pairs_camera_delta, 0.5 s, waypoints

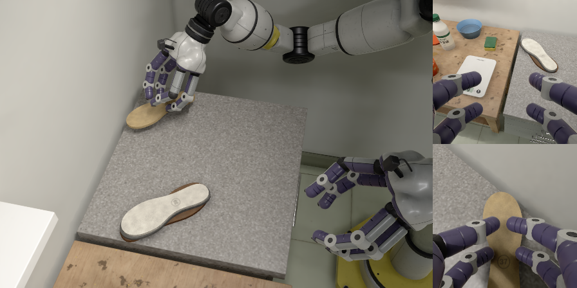R -185 -148 1437, -52 75 41, -53 -66 53, 9, tips 29 -20 231, 29 15 230, -29 31 235, -29 -32 235. L 228 153 922, -78 40 48, -1 -78 63, 78, tips 29 52 234, 29 -52 234, -29 -52 234, -29 51 235. Camera 1100, -1 -63 -78

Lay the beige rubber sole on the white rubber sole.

R: position x=-1 y=-12 z=-15 rotation rx=+0.0 ry=+0.1 rz=-0.1 grip=-1 thumb thumb_x=+0 thumb_y=+0 thumb_z=+0 index index_x=+0 index_y=+0 index_z=+0 middle middle_x=+0 middle_y=-17 middle_z=-6 ring ring_x=+0 ring_y=+17 ring_z=-6 | L: position x=+0 y=+0 z=+0 grip=-1 thumb thumb_x=+0 thumb_y=+0 thumb_z=+0 index index_x=+0 index_y=+0 index_z=+0 middle middle_x=+0 middle_y=-1 middle_z=+0 ring ring_x=+0 ring_y=+1 ring_z=+0
